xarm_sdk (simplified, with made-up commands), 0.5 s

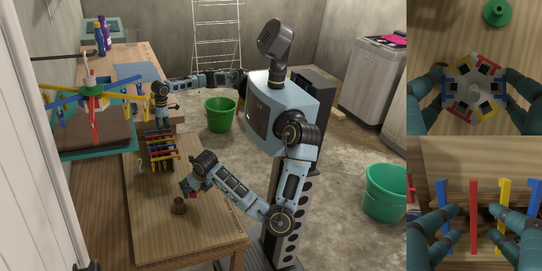R 424 -400 918, 0 0 -100, -1 100 0, 35, tips 19 -25 131, 19 26 131, -19 25 131, -19 -25 131. L 379 55 899, 7 -41 -91, -99 -16 0, 66, tips 19 41 131, 19 -42 131, -19 -41 131, -19 41 131. Base. Camera 612 944 1750, -24 -80 -54, -96 28 1
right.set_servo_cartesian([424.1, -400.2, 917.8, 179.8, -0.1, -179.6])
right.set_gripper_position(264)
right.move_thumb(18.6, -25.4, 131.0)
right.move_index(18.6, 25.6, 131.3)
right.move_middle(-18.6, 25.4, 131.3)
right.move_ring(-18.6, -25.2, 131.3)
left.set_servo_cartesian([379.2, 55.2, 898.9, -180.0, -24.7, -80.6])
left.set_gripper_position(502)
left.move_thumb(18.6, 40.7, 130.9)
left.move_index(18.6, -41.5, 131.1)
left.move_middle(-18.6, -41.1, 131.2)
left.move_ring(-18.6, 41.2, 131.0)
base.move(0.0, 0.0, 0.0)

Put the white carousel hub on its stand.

right.set_servo_cartesian([424.4, -400.6, 917.3, 179.8, -0.1, -179.6])
right.set_gripper_position(267)
right.move_thumb(18.6, -25.6, 131.1)
right.move_index(18.6, 25.9, 131.4)
right.move_middle(-18.6, 25.8, 131.4)
right.move_ring(-18.6, -25.6, 131.3)
left.set_servo_cartesian([440.4, 48.3, 886.1, -179.8, -24.9, -59.9])
left.set_gripper_position(390)
left.move_thumb(18.6, 23.2, 129.2)
left.move_index(18.6, -14.0, 126.9)
left.move_middle(-18.6, -14.6, 126.9)
left.move_ring(-18.6, 15.3, 126.9)
base.move(-0.1, 0.1, 0.0)
